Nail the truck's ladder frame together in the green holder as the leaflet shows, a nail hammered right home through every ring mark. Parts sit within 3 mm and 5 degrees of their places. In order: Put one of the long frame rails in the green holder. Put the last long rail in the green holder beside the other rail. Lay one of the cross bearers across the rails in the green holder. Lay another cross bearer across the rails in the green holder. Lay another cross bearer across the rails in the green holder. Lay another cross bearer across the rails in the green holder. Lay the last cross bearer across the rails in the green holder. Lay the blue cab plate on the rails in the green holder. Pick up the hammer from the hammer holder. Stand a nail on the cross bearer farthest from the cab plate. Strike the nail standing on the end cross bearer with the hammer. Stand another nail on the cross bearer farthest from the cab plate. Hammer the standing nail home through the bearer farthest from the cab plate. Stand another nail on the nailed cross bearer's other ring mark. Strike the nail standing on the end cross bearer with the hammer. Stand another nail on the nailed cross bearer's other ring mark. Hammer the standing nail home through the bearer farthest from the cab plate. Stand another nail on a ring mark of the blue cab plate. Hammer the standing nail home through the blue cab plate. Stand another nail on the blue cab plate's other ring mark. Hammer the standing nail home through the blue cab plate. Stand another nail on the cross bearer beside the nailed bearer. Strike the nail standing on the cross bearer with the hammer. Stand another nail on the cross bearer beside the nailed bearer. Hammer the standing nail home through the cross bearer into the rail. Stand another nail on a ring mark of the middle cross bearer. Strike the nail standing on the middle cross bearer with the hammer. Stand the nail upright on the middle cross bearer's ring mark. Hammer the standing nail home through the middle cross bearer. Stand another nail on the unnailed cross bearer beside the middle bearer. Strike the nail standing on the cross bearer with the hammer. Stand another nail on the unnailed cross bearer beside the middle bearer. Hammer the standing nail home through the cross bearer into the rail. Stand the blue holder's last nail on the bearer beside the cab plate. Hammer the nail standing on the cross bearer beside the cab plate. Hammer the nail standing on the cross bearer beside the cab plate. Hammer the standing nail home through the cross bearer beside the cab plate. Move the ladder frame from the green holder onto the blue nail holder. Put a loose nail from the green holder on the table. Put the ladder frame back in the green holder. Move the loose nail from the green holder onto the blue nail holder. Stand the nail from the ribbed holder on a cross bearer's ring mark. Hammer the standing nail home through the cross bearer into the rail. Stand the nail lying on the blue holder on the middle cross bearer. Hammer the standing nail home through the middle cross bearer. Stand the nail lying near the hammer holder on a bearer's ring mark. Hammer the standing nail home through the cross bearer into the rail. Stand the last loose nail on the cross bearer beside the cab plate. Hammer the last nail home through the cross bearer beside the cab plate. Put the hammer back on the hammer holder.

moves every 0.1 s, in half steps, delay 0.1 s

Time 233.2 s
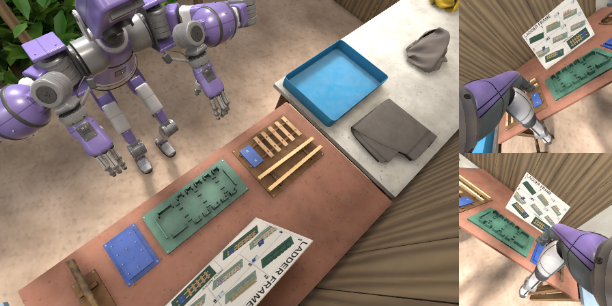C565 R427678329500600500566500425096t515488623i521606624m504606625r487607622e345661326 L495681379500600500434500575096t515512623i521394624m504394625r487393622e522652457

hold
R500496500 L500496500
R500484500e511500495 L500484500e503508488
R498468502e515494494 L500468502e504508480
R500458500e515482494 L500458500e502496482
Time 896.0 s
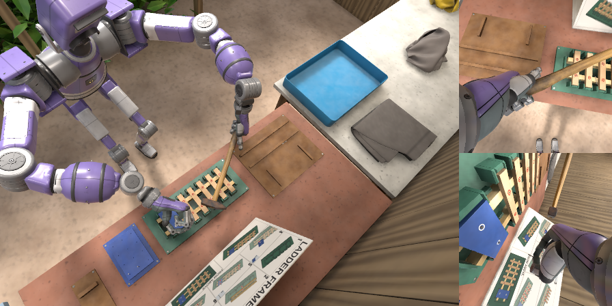C565 R480715281532538413594499535000t518540606i519551608m506545564r490542557e371674312 L513722371431572488428436526000t564403579i522462563m505459552r488459547e490671448

R520516575481474486500 L506502499
R521518581480472484500 L502498500496500500500
R524518577481474486500
R530526558485480490500e518544504 L500498500
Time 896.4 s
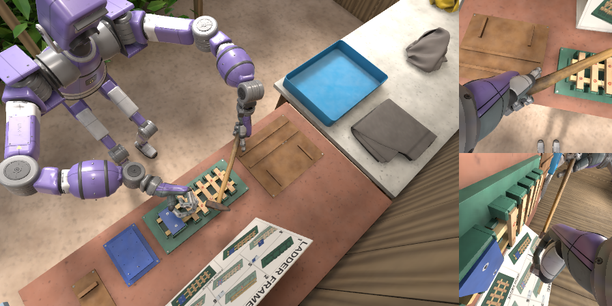C565 R485718297551522417586496552000t518540606i519551608m506545564r490542557e370686311 L515723371432572488427436525000t564403579i522462563m505459552r488459547e490672448

R536532538491486493500e527538507
R534534520494492495500
R526526505
R512520501
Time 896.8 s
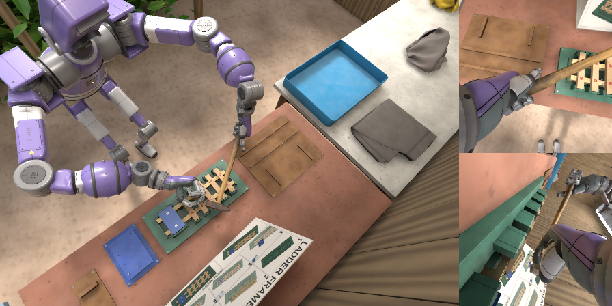C565 R493724304559515421581495559000t518540606i519551608m506545564r490542557e376693313 L515723371432573488427436525000t564403579i522462563m506459552r488459547e491672448

hold
hold
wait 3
L502500498
hold
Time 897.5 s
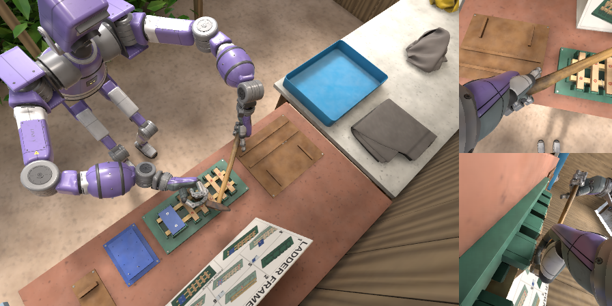C565 R494725304559515421580495559000t518540606i519551608m506545564r490542557e376694313 L515724371432573488427436525000t564403579i522462563m506459552r488459547e491672448

hold
R500500500
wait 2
R500504500r500500501
R500510500i500497498m500499501
R500512500
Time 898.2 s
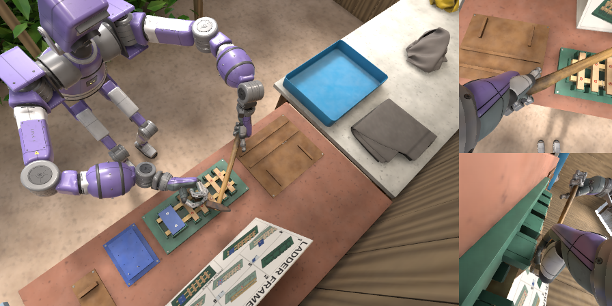C565 R494726304559515421581495559000t518540606i519551608m506545564r490542557e376695314 L515724371432573488427436525000t564403579i522462563m506459552r488459547e491673448

R500510502
R500514502m500500501r500499501
R500514502t501503499
Ri501498499m500500501
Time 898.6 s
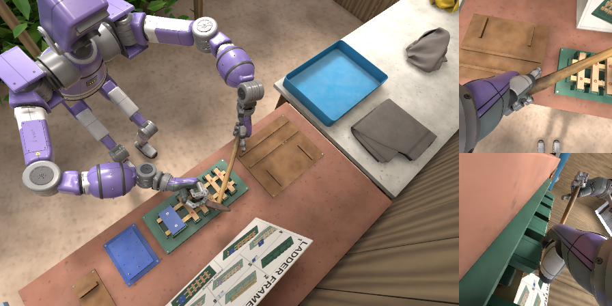C565 R494728304559514421581495559000t517540606i519551608m506544565r490542558e376696314 L515724371432573488427436525000t564403579i522462563m506459552r488459547e491673448

R500506500
R500504500
hold
hold
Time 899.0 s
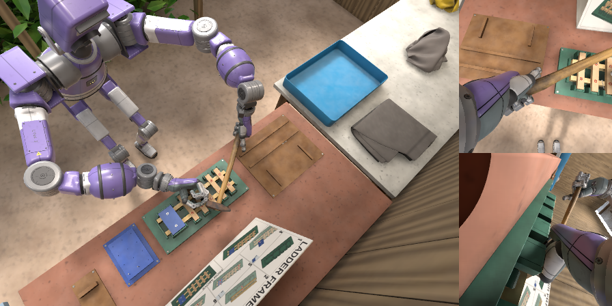C565 R494728304559515421581495559000t517540606i520551608m506544566r490541559e377696314 L515724371432573488427436525000t564403579i522462563m506459552r488459547e491673448

L487510505
Rm500500501r500500501 L475522507496500502500
L473522509
L479514506
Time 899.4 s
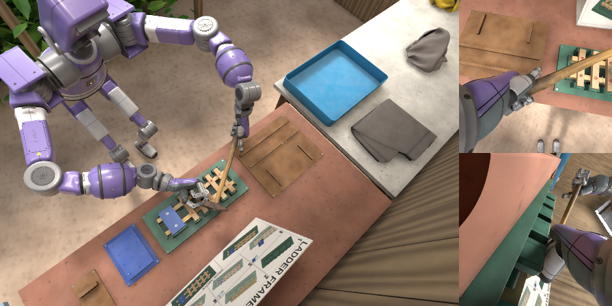C565 R494728304559515421581495559000t517540606i520551608m506544567r490541559e377696314 L512727372432572488428436525000t564403579i522462563m506459552r488459547e491674451

L488512503
L498512502496500500500
L502508500498500498500
L502502500502500496500
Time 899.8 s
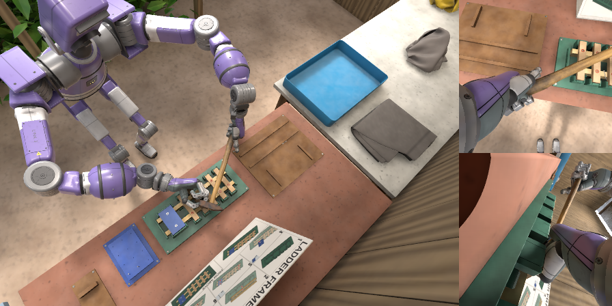C565 R494728304559515421581495559000t517541606i520552608m506544567r490541560e377696314 L509730372432573488427436525000t564403579i522462563m506459552r488459547e491675453

hold
hold
hold
hold
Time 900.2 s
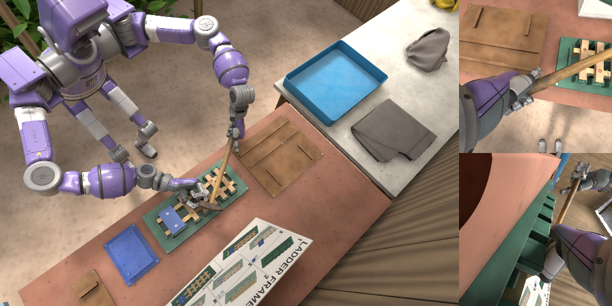C565 R494728304559515421581495559000t517541606i520551608m506544567r490541560e377696314 L510730372433574490426437524000t564403579i522462562m505459552r488459547e491674452

Rt501502499i500498499
Rt500501500i500499500 L500500500500500500500
Rt500499500i500501500
Rt500498500i500502500
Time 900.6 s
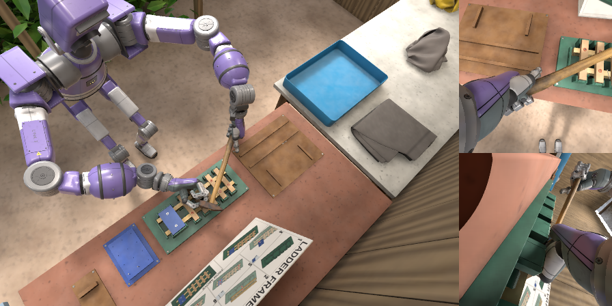C565 R494729305559515421581495559000t517540607i520552608m506544567r490541560e377696314 L510730372433574490426436523000t564403578i522462562m505459552r488459547e491674452

Rt500497500i500503500
R500498500t500495500i499506500m500500502r500500501
Rt500491500i499510500m500500504r500499504
R500498500t500494500m500500505r500499505
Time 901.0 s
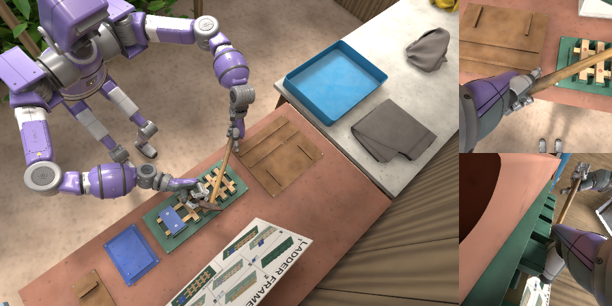C565 R494729305559515421580495559000t517536606i519556608m506544568r490541560e377696314 L510730372433574490426436523000t564403578i522462562m505459552r488459547e491674452

Ri499505500m500500504
Rm500500503r500500503
R498498502
R488496515
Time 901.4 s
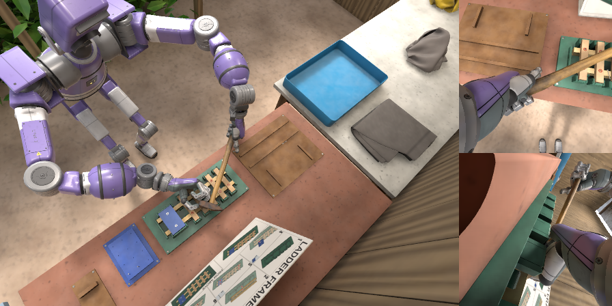C565 R494729305559515421580495559007t517532607i518563608m506544573r490540565e376696314 L510730372433574490426436523000t564403578i522462562m505459552r488459547e491674452

R479490528500500502500m500500501
R481466526497500510500e495450491
R491442513494500517500
R494436481492502521500
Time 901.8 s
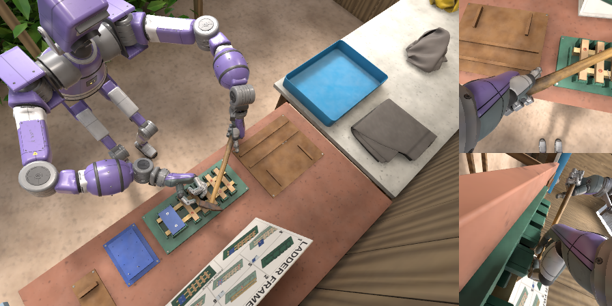C565 R490723309559516421580500559007t517531607i518563608m506544574r490541566e375687312 L510730372433574490426436523000t564403578i522462562m505459552r488459547e491674452

R493448451494502519500
R492466427497500512500
R493488419
R493506433500500502500
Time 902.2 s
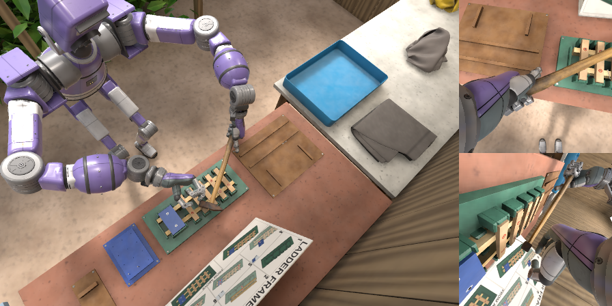C565 R489714298556519419580512559007t517531607i518563608m506544574r490541566e372678311 L510730372433574490426436523000t564403578i522462562m505459552r488459547e491674452

R497510457
R498508480 L500498500
hold
hold
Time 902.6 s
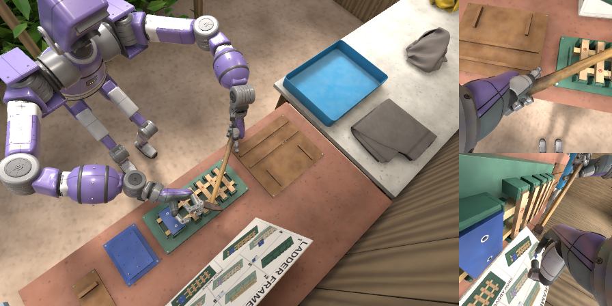C565 R488716290556519420580512559007t517531607i518563608m506544574r490541566e371679311 L510730372433574490426436523000t564403578i522462562m505459552r488459547e491674452

hold
R502504502
R502510502
R502512502
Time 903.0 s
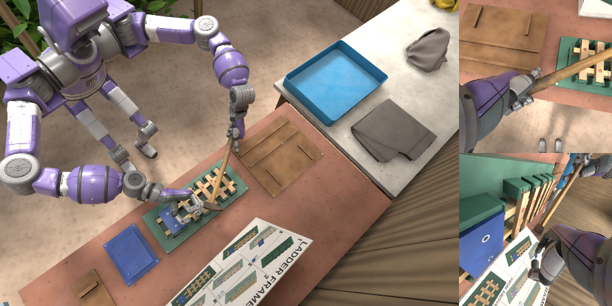C565 R488717290556519419580512559007t517531607i518563608m506544574r490541566e372680311 L509730372433574490426436523000t564403578i522462562m505459552r488459547e491674452

R502510500
R500508500
R500510500
R500514498i500499500
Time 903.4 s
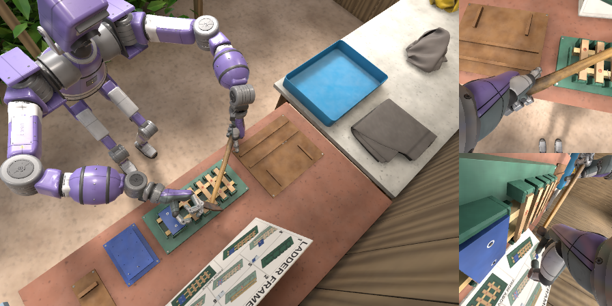C565 R488718290556519419580512559007t517531607i518563608m506544574r490541566e372681311 L509730372433574490426436523000t564403578i522462562m505459552r488459547e491674452

R500516498
R498520498i500499499
R498524498
R498526498
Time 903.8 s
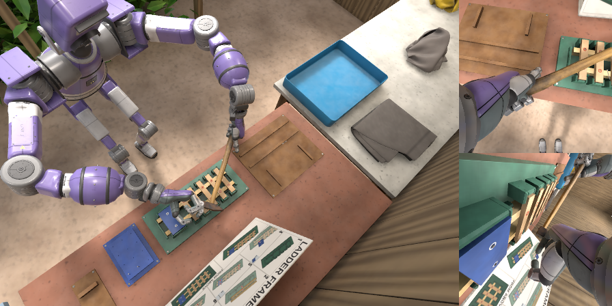C565 R489719290556519420580510559007t517531607i518563608m506544574r490541566e372683311 L509730372433574490426436523000t564403578i522462562m505459552r488459547e491674452

R498530496
hold
hold
Ri500499500
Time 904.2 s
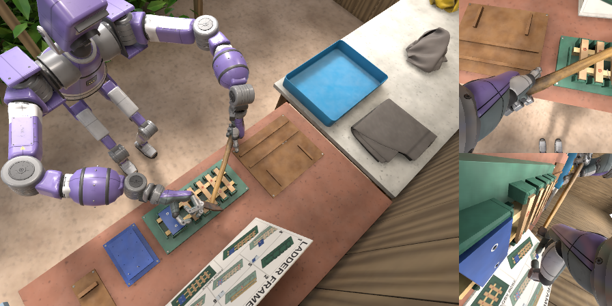C565 R489719290557520420580508559007t517531607i518563607m506544574r490541566e371684311 L509730372433574490426436523000t564403578i522462562m505459552r488459547e491674452

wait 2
R498530498
R498534498
R498536496
R498540496i500498500
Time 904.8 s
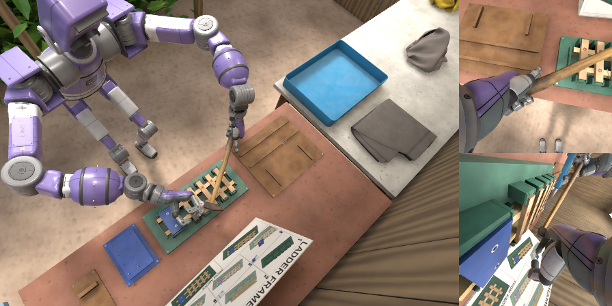C565 R489719290557520420580508559007t517531607i518563608m506544574r490541566e371684311 L509730373433574490426436523000t564403578i522462562m506459552r488459547e491674452

R498540496
R498538496
R496540496
R496540496
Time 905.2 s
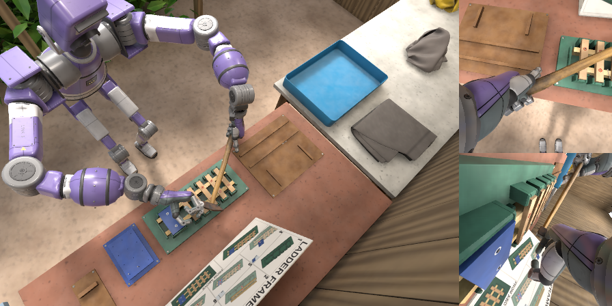C565 R489720290557521420580507559007t517531607i518563608m506544574r490541566e371685311 L509730373433574490426437523000t564403578i522462562m506459552r488459547e491674452

R496542496
hold
R496542496
R497544494
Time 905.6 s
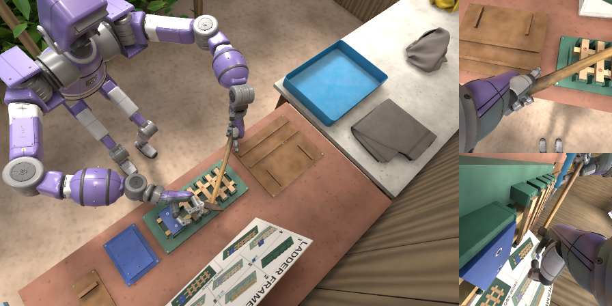C565 R489720290557521420580506559007t517531607i518563608m506544574r490541566e371686311 L509730373433574490426437523000t564403578i522462562m506459552r488459547e491674452

R497546494i501497500e506510503
R497548494e506510503
R496550496i501496499
R494552495
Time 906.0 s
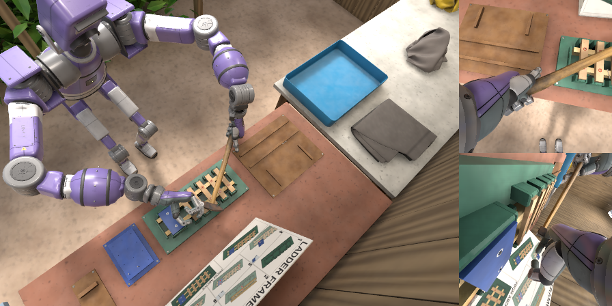C565 R489721290557521420580506559007t517531607i517564608m506544574r490541566e372686311 L509729373434574490426437523000t564403578i522462562m506459552r488459547e491674451

R495554493
R495556493
hold
hold
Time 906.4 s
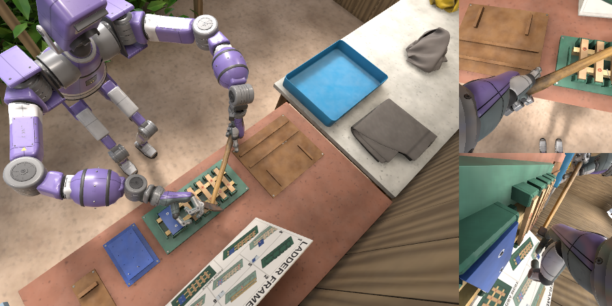C565 R489721289557521421581504559007t517531607i518563608m506544574r490541566e371686311 L509729373434574490426437523000t564403578i522462562m506459552r488459547e491674451

hold
hold
L502496498494500499500
hold
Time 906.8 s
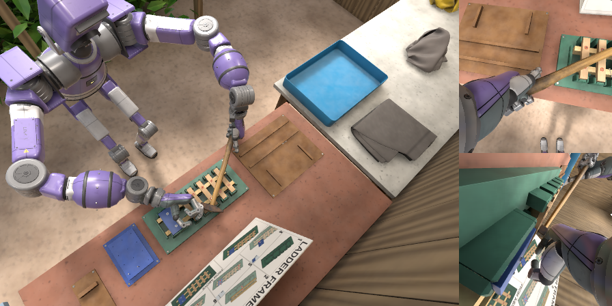C565 R488725289557521420580508559006t517531607i518561608m506544574r490541566e372688311 L509730373433574492426436522000t564403579i522461564m506459552r488460547e491674451

Ri500499500
Ri501500500
R500494498
R502448500
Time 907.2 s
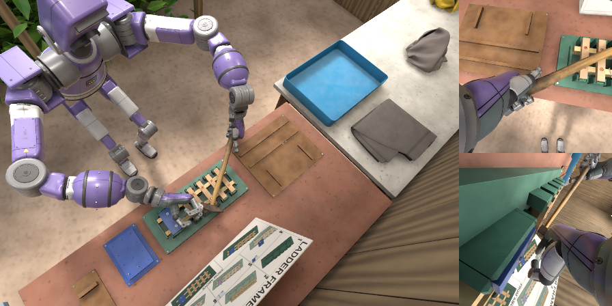C565 R488725289557520420580509559006t517532607i518561608m506544574r490541566e372686311 L509730373434574492426437522000t564403579i522461564m506459552r488460547e491674451

R504418500i500501500
R502424502
R496456498502504500500 L500498500494500501500
R491486487508512501500i499501500 L500500500494500501500
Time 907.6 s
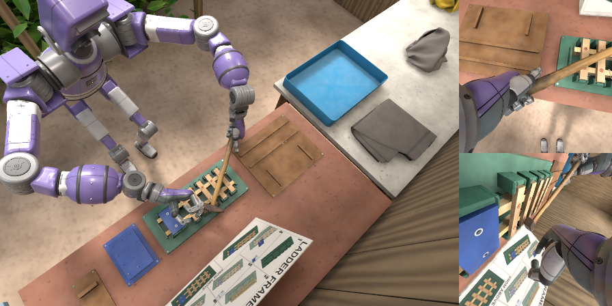C565 R488711289556519419580512559006t517532607i518562608m506544574r490541566e371675311 L510730372434574491426437523000t564403579i522461563m506459553r488460547e491674451

R485504476514520500500e500484502
R477508471520524500500
R473508467522528500500
R476510465522528498500
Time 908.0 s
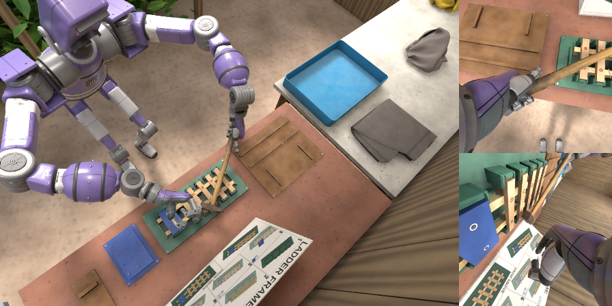C565 R484712284543529415588505547006t517532607i518563608m506544574r490541566e371672312 L509730372433574491426437523000t564403579i522461563m506459553r488460547e491674452

R479510470518524498500
R484506478514518500500
R489502489510512501500
R496502496
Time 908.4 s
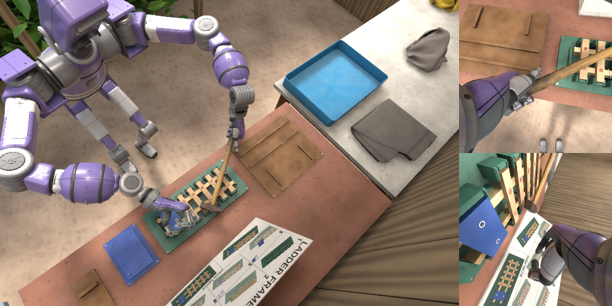C565 R480714278530540413595500532006t517532607i518563608m506544574r490541566e371671312 L509730372433574491426437523000t564403579i522461563m506459553r488460547e491674452

hold
hold
hold
L500478500
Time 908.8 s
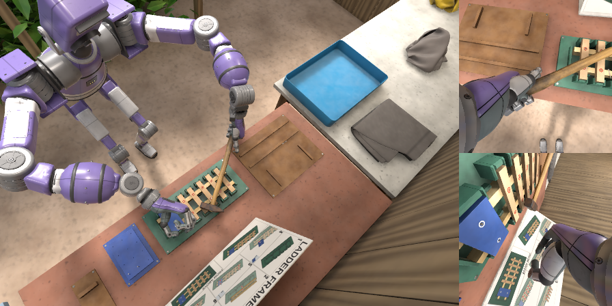C565 R480714277529541413595500531006t517532607i518563608m506544574r490541566e372671312 L509730372433574491426437523000t564403579i522461563m506459553r488460547e491674452

L502456500
L510446505494500501500e500474504
L519450514492500503500
L537456526490500503500
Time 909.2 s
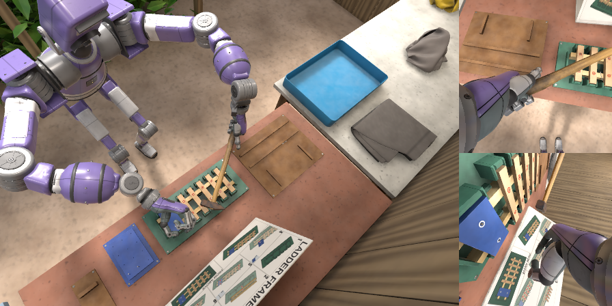C565 R479714277529541413595500531006t517532607i518563608m506544574r490541566e372671312 L511720374433573490427436524000t564403579i522461563m506459553r488460547e491669452

L550466536489500505500
L545476533
L532484524494502503500
L519490512494502501500
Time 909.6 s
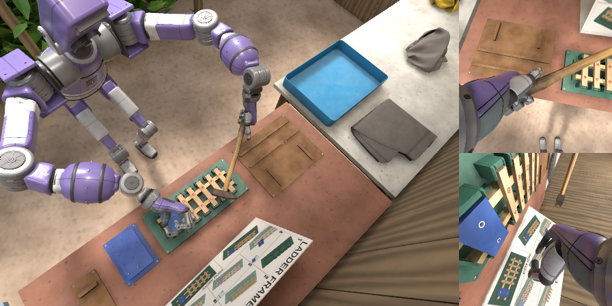C565 R480714277529541413595500531006t517532607i518563608m506544574r490541566e372671312 L520715380431571488428435526000t564403579i522461563m506459553r488460547e491669454

hold
hold
L500498500
R496500500
R479504492500504500500t500503499i500498499m500500499r500500499
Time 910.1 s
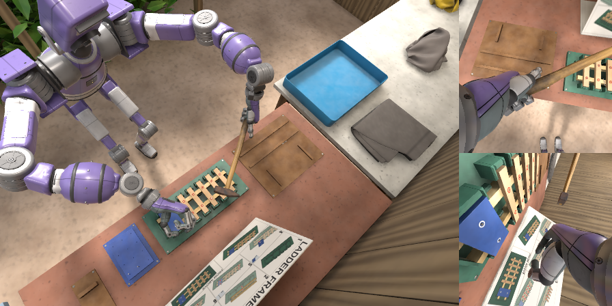C565 R479714277529541413595500531006t517532607i518563608m506544574r490541566e371671312 L521714381431571487428435527000t564403579i522461563m506459553r488460547e491669454

R458508483500508500500t500501500i500499500m499500500r500499500
R436514477500510500500t500503499i500497499m500500499
R421518471500512500500t501505498i501495498m500500497r500500497e439508489
R413520468500514500500t501507497i501494497r500500497e430506492
